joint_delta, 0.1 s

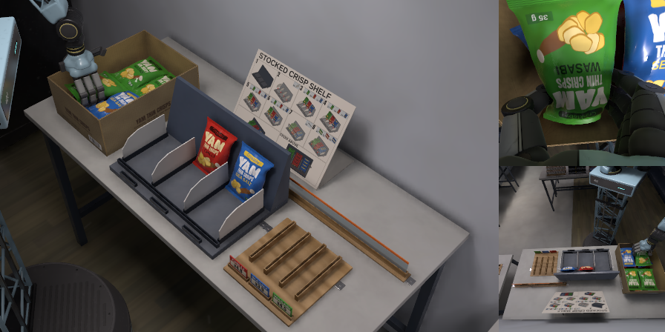R joints -95 76 -29 108 -91 -28 -119, 263 504 82, 0 -3 -100, 43 -90 2, 77, tips 0 -52 176, 30 48 179, 0 48 178, -30 47 178. Torso joints 872. Base. Camera 553 -1256 1472, 11 69 -72, 99 -16 0

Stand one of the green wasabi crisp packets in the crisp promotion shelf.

R494477491516480494514497t500501500i500499500m500499500r500500500 B500500500
